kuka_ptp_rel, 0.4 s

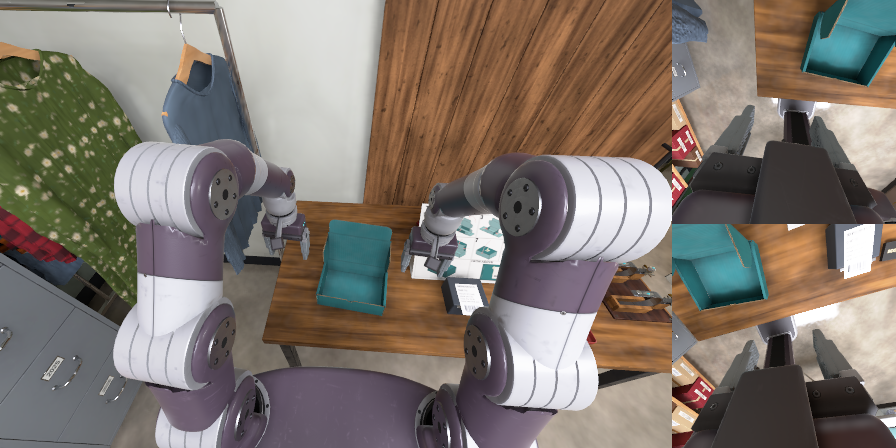R joints 0 21 -4 122 0 44 6, 389 -182 342, -4 0 -100, -9 -100 0, 79. L joints -5 18 10 107 0 48 0, 417 162 341, -4 0 -100, -9 -100 0, 80. Torso joints 829. Base. Camera 15 11 904, 67 4 -74, 7 -100 0

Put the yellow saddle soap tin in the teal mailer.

R: PTP_REL {A1 -0.19, A2 -0.33, A3 0.03, A4 0.36, A5 -0.07, A6 -0.12, A7 0.24}
L: PTP_REL {A1 0.16, A2 -0.29, A3 0.06, A4 0.32, A5 0.05, A6 -0.15, A7 -0.20}
SET_base({forward 57.4, left -47.5, turn_left 3.02})
